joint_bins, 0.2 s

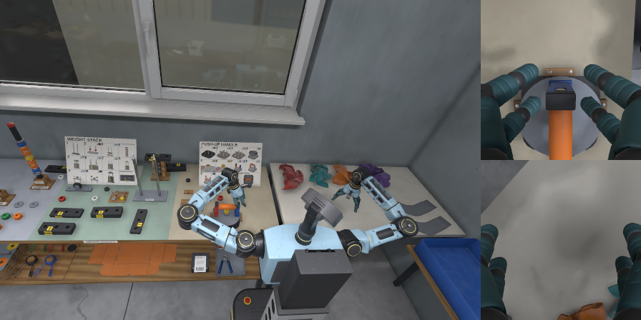R joints -21 99 43 113 -73 106 161, 378 -381 207, -1 0 -100, 65 76 -1, 112, tips 19 -66 131, 19 66 131, -19 66 131, -19 -66 131. L joints 100 69 -90 113 -67 82 -136, 426 207 147, -1 -37 -93, -100 2 0, 41, tips 18 29 131, 19 -28 131, -19 -29 131, -19 29 131. Torso joints 538. Base. Camera -508 393 1236, 76 -12 -64, -7 -99 10

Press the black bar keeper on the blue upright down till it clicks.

128 128 128 128 128 128 128 255 128 128 128 128 128 128 128 128 128 128 128 128 135 117 126 130 115 140 142 94 128 128 128 128 128 128 128 128 128 128 128 128 128 128 128 128
